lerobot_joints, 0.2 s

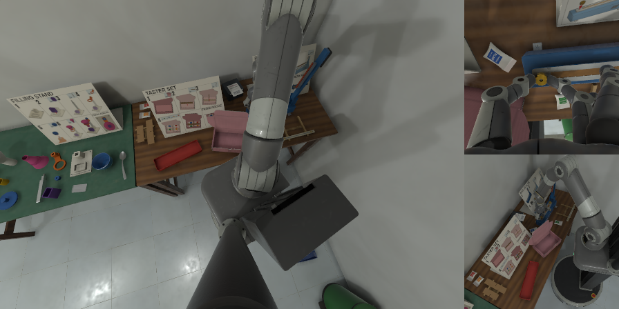R joints 40 43 2 109 -12 32 70, 463 -320 103, 0 -1 -100, -40 -92 1, 20, tips 0 -23 175, 30 110 168, 0 20 177, -30 110 168. Torso joints 888. Camera -11 128 911, 31 -19 -93, -51 -86 0
{"j1.pos": 40.1, "j2.pos": 43.3, "j3.pos": 2.2, "j4.pos": 108.8, "j5.pos": -12.0, "j6.pos": 32.2, "j7.pos": 70.2, "grip.pos": 13, "thumb_x.pos": 0.0, "thumb_y.pos": -23.5, "thumb_z.pos": 175.4, "index_x.pos": 30.3, "index_y.pos": 110.1, "index_z.pos": 168.1, "middle_x.pos": 0.0, "middle_y.pos": 19.9, "middle_z.pos": 176.7, "ring_x.pos": -30.3, "ring_y.pos": 110.1, "ring_z.pos": 168.2, "t1.pos": 888.2}

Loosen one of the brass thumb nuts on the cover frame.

{"j1.pos": 46.2, "j2.pos": 43.9, "j3.pos": 9.5, "j4.pos": 108.8, "j5.pos": -22.6, "j6.pos": 32.7, "j7.pos": 51.0, "grip.pos": 3, "thumb_x.pos": 0.0, "thumb_y.pos": -13.6, "thumb_z.pos": 172.3, "index_x.pos": 30.3, "index_y.pos": 102.1, "index_z.pos": 173.1, "middle_x.pos": 0.0, "middle_y.pos": 6.5, "middle_z.pos": 172.2, "ring_x.pos": -30.3, "ring_y.pos": 102.1, "ring_z.pos": 173.2, "t1.pos": 889.3}
